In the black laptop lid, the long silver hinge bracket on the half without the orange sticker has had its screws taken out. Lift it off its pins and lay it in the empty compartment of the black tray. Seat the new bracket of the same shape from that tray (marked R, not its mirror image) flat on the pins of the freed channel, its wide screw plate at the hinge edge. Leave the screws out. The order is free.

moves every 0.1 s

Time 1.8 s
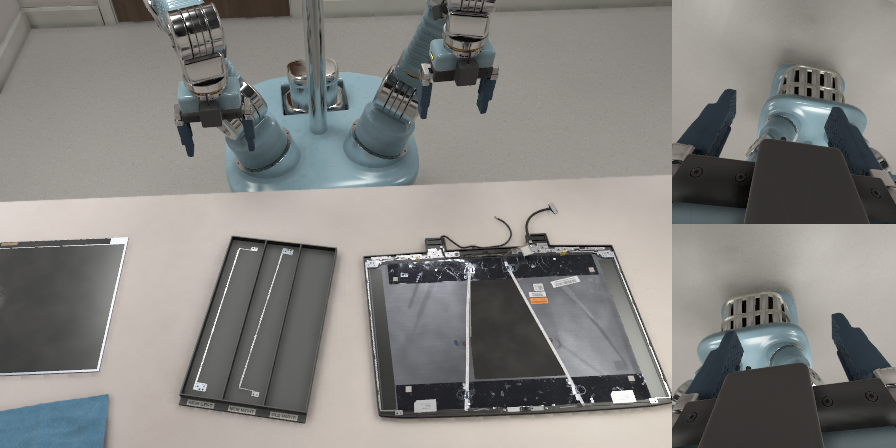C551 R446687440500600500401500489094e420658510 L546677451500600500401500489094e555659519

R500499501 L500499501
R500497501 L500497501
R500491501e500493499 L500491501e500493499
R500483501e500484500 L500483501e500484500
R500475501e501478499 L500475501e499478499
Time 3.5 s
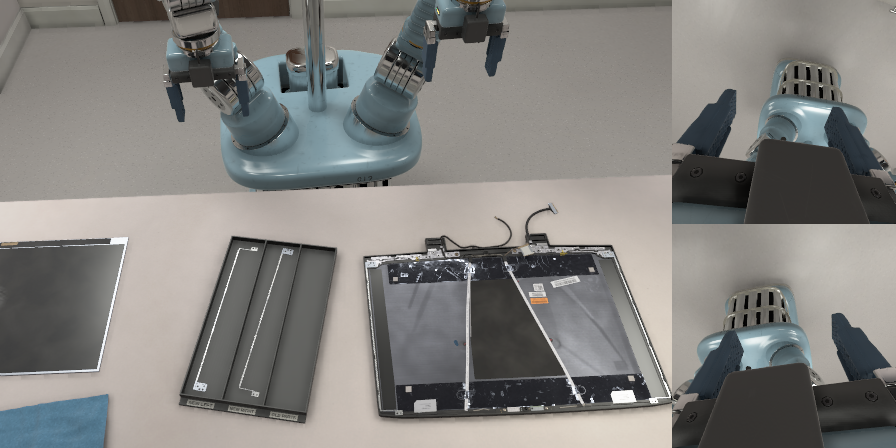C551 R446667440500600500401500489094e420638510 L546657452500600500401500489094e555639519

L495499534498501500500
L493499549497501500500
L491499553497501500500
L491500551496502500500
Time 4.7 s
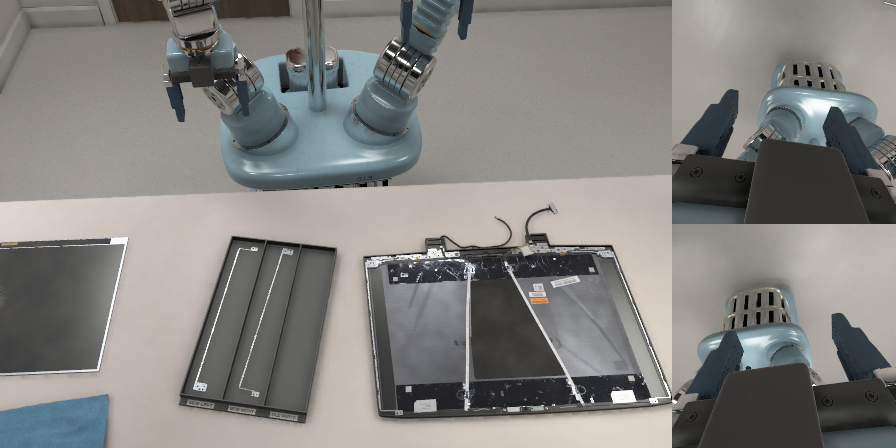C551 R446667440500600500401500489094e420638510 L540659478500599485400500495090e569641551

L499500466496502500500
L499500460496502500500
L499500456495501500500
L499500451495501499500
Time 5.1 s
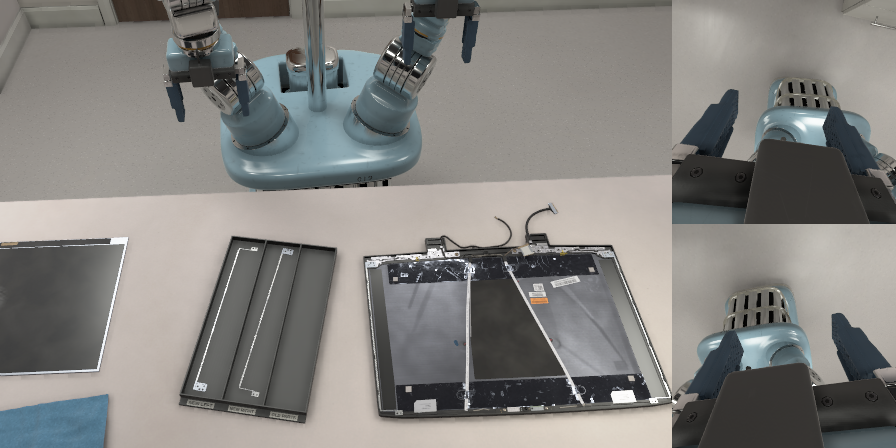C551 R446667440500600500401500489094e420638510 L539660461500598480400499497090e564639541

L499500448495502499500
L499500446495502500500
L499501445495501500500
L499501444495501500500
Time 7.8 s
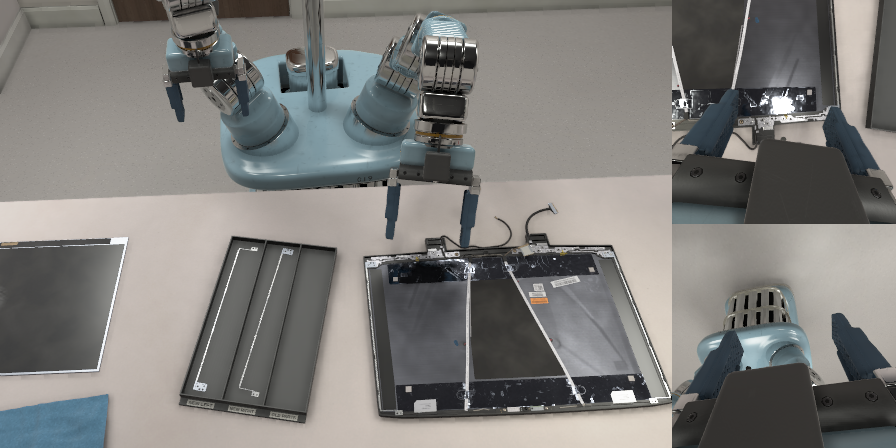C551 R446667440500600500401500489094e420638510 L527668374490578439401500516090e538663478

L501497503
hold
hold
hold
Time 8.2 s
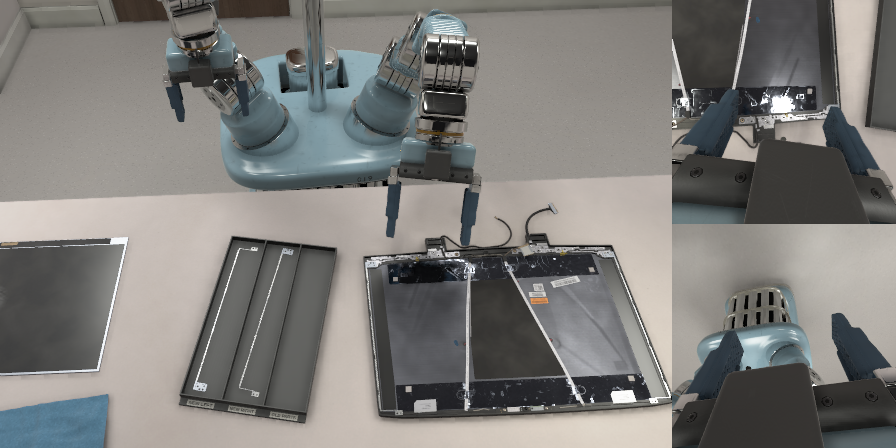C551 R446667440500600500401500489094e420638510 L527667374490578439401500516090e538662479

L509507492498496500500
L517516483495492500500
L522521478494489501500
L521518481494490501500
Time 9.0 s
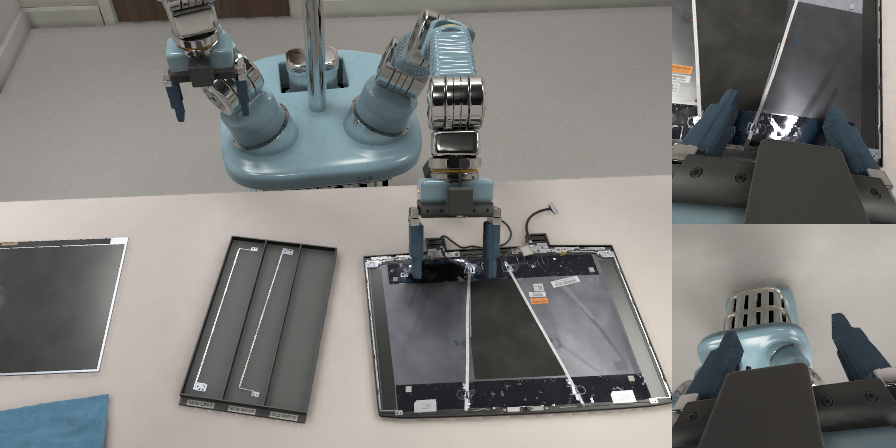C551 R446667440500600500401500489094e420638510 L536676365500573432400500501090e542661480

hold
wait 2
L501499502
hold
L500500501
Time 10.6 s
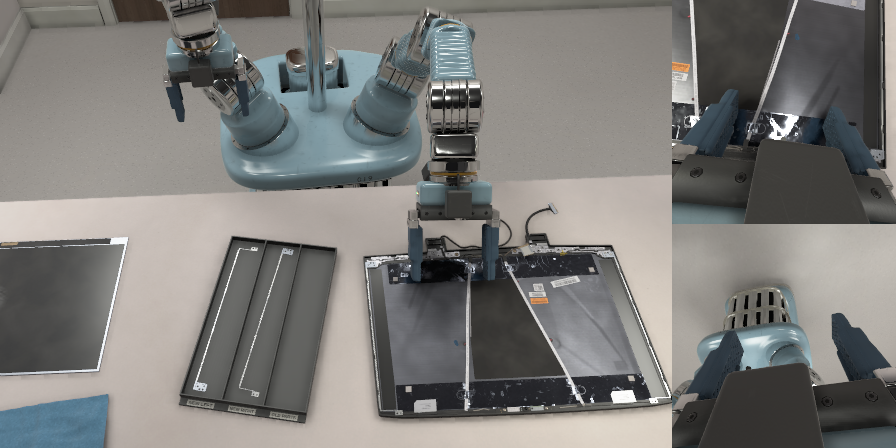C551 R446667440500600500401500489094e420638510 L536678365500573432400500500090e542660480

L501500501
L501500502
L500500502
hold
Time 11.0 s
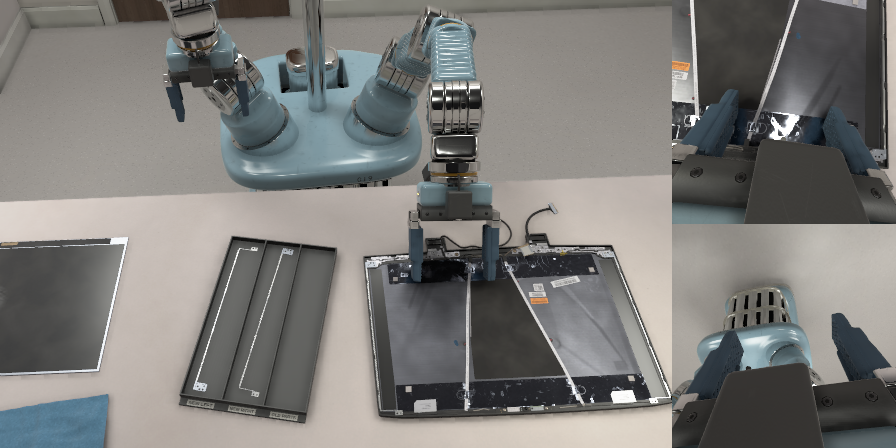C551 R446667440500600500401500489094e420638510 L536678365500573431400500500090e543660481

L500500501
hold
L500501501
hold
L500499501
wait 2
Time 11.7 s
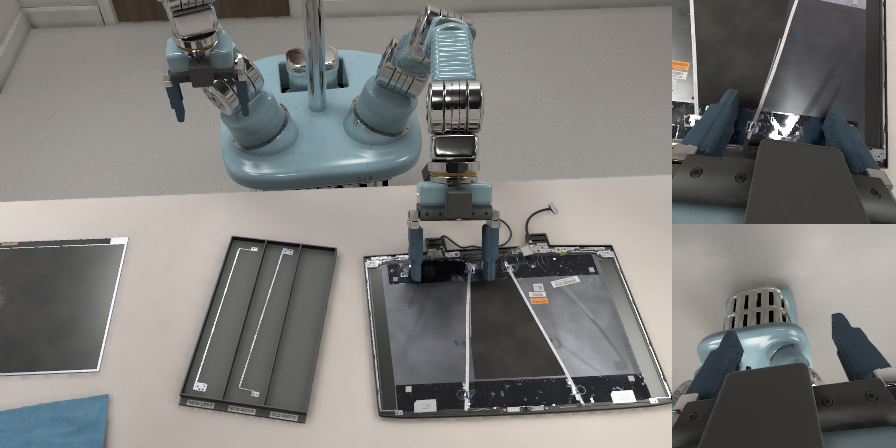C551 R446667440500600500401500489094e420638510 L536678365500573431400500500090e543660481

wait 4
L500500501
L500501501
L500502501
hold
L499503502501502500500
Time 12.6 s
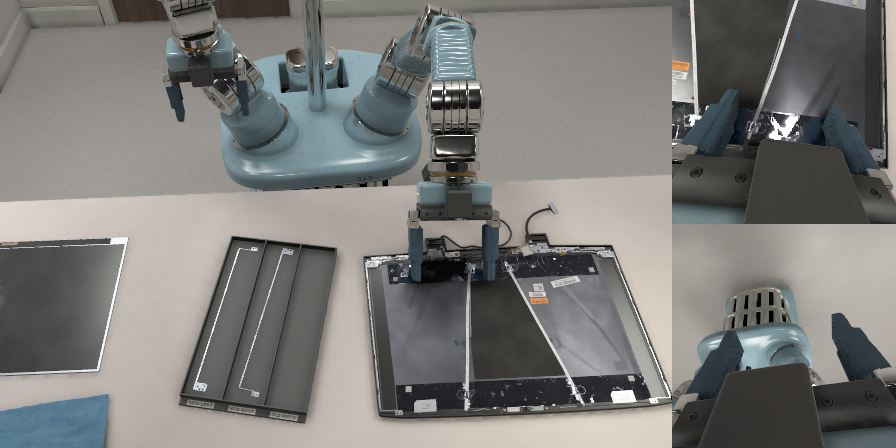C551 R446667440500600500401500489094e420638510 L536678365500572431400500500090e543659481

L499503503501505500500
L498503506501507500500
L497503510501508500500
L497503514501508500500
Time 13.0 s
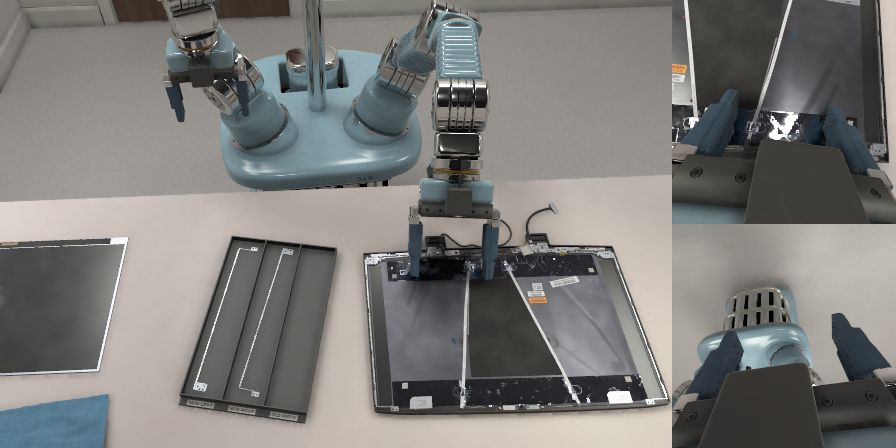C551 R446667440500600500401500489094e420638510 L535678366494572431400500508090e546658484

L497503515501507500500
L497503516502507500500
L496503516502506500500
L496503513501505500500
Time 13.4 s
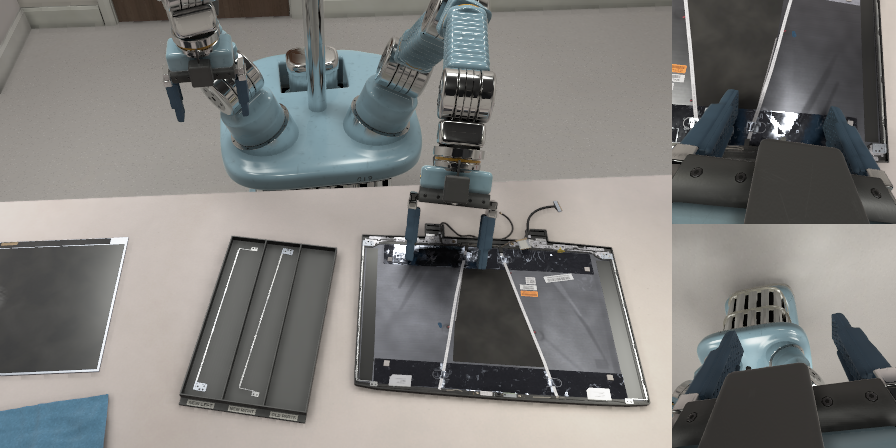C551 R446667440500600500401500489094e420638510 L534678372488572432401500517090e550653490

L497503510501503500500
L499503507
L500503504502501500500
hold
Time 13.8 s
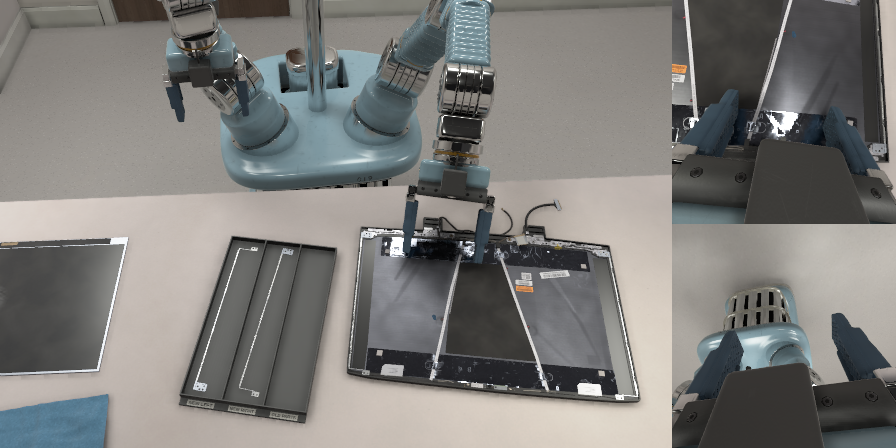C551 R446667440500600500401500489094e420638510 L533678374486572432402500520090e551652492

L500503502
hold
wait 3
L500503502501502500500
L500503503501503500500
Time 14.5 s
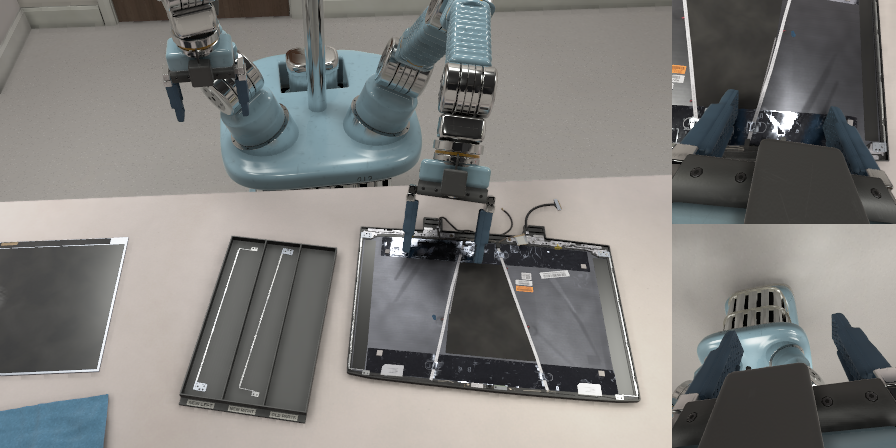C551 R446667440500600500401500489094e420638510 L533678374486572432402500521090e551652492

L500503503501504500500
L500503504502504500500
L500503504502504500500
hold
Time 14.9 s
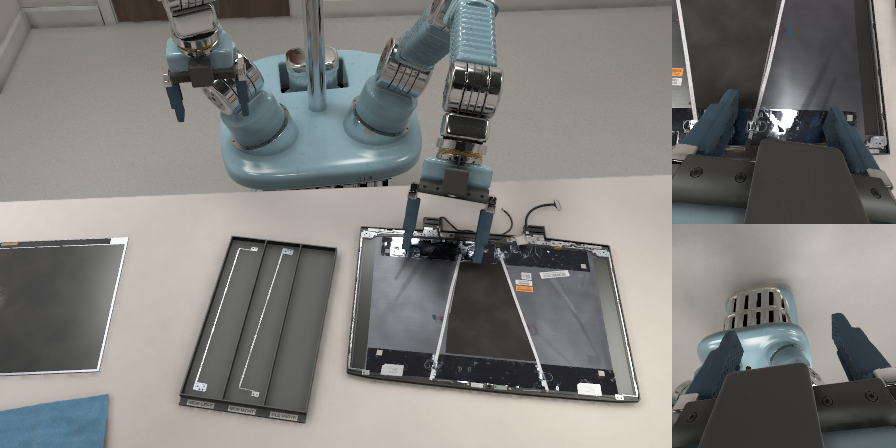C551 R446667440500600500401500489094e420638510 L533678375482572433403500526090e553652492

hold
hold
L500498502501500500500
L501496503
L503489506503500499500
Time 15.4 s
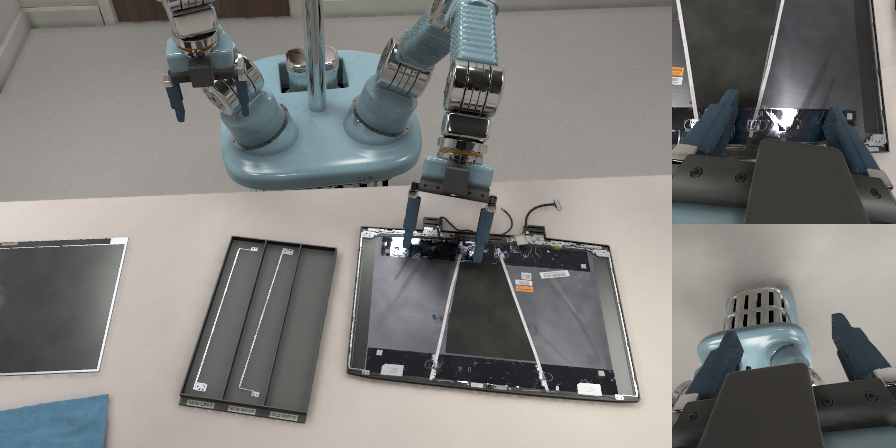C551 R446667440500600500401500489094e420638510 L533677376482573434403500526090e553652492

L506481512504498499500
L515478526506496499500
L525479541507494499500
L529484548508494498500
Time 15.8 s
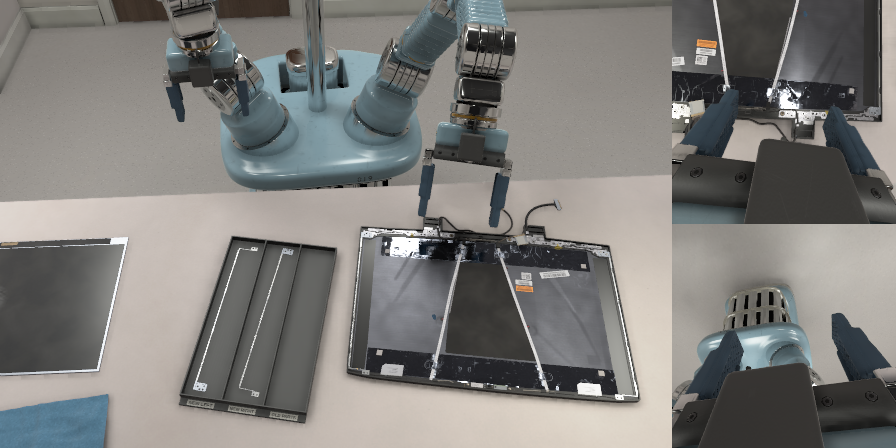C551 R446667440500600500401500489094e420638510 L541670387487578439402500520090e554649497

L529490548509493498500
L528495547510493499500
L529496548511493499500
L529496548511493499500
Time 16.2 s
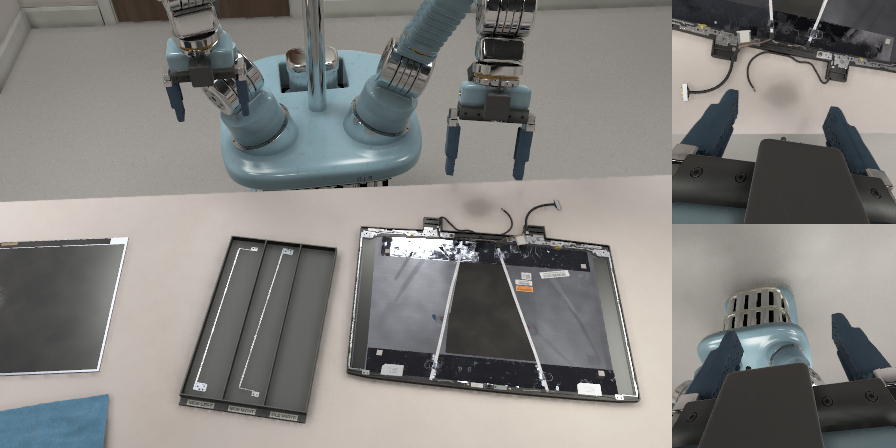C551 R446667440500600500401500489094e420638510 L552668406494586449401499510090e558643510

L529496548510493499500
L529496548510493499500
L529495548510493500500
L528495548511493500500
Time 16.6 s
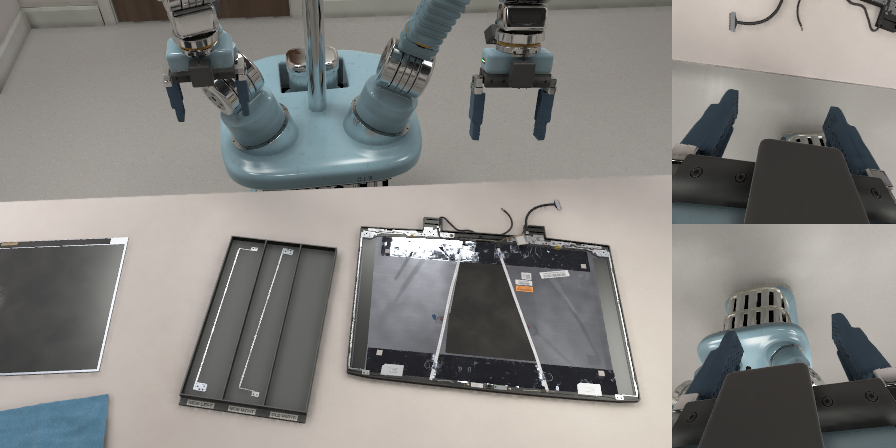C551 R446667440500600500401500489094e420638510 L563666423499591459400499502090e562641522

L528496547510493500500
L526496543509493500500
L523496538508494500500
L517497529507496500500
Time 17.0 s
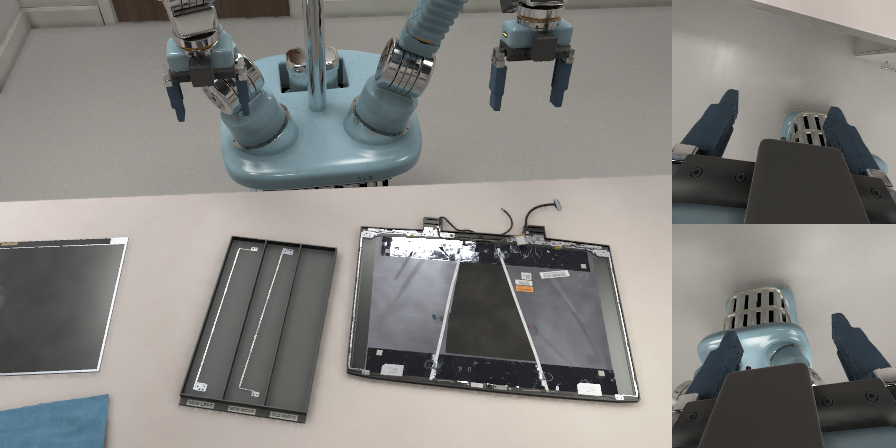C551 R446667440500600500401500489094e420638510 L574665442502596472400500491090e565640531

L512498521505497500500
L506498511
hold
hold
hold
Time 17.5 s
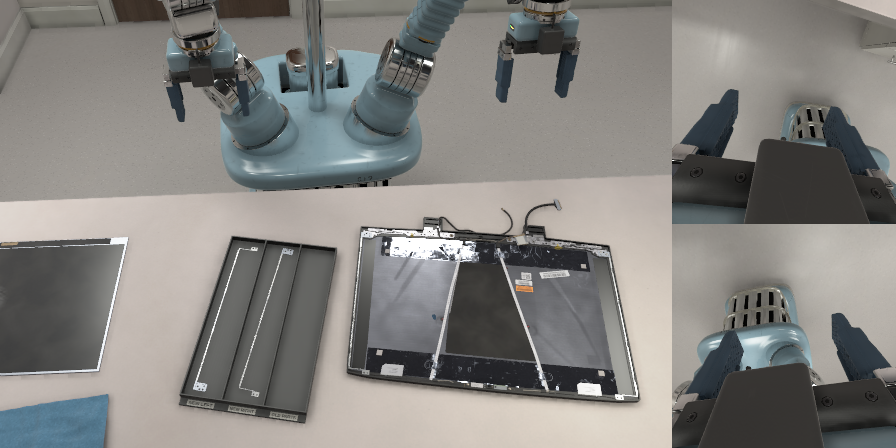C551 R446667440500600500401500489094e420638510 L577665446502597475401500490090e565640533

hold
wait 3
R506499496498496499460
R513500490495492499460
R520500484492489499460
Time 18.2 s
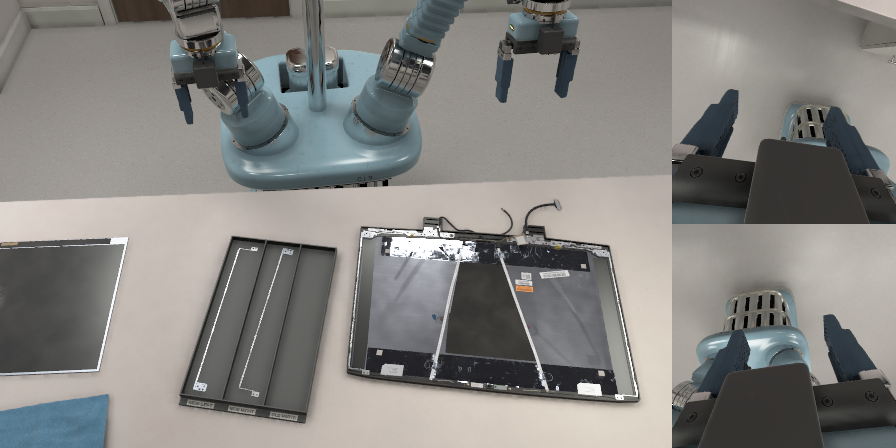C551 R448667438501600497401500484072e421638509 L577665445502597475401500490090e565640533

R524501481491486498460
R526501479490485496471
R526501479490484495500
R526501479491484495500
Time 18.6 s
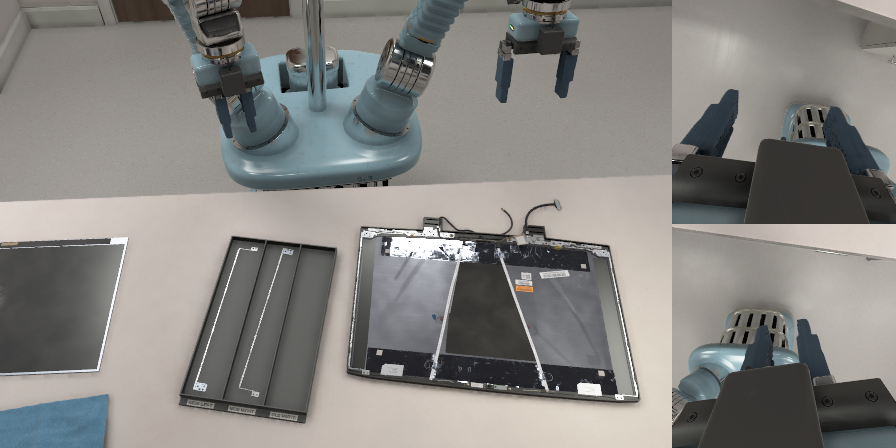C551 R459668430507599485407501463028e424639507 L577665445502597475401500490090e565640533

R526501479491484495500
R526501479491485495500
R526500479491485494500
R526500479491484494500
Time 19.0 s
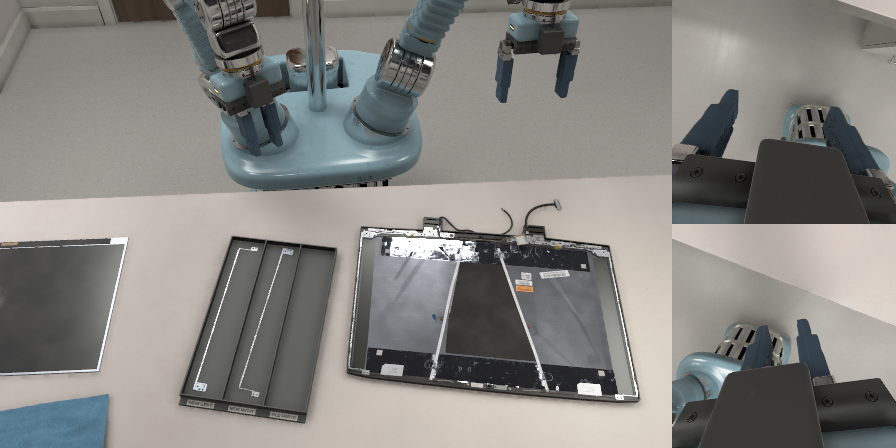C551 R470669420518595476418501443028e427639503 L577665445502597475401500490090e565640533

R525501480492484494500
R525501480492485494500
R525501479493485493500
R526500479494484492500
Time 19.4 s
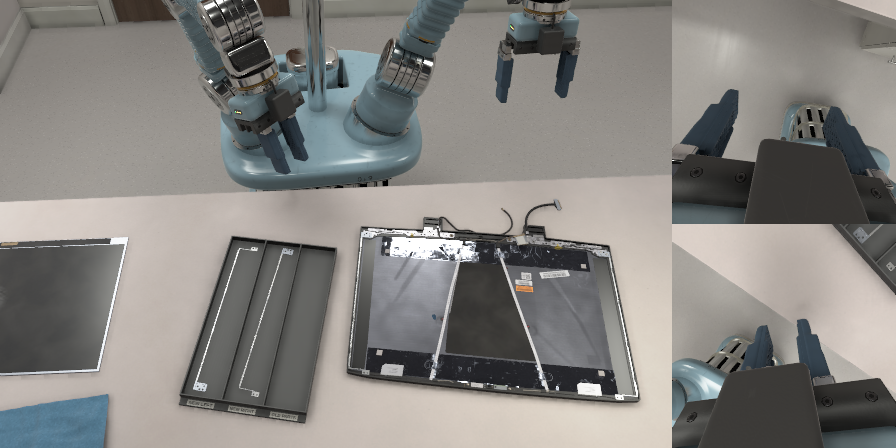C551 R480670412532590471432501426028e430641497 L577665446502597475401500490090e565640533

R525501479494484491500
R525500480494485491500
R525500480494485491500
R525501480495484491500
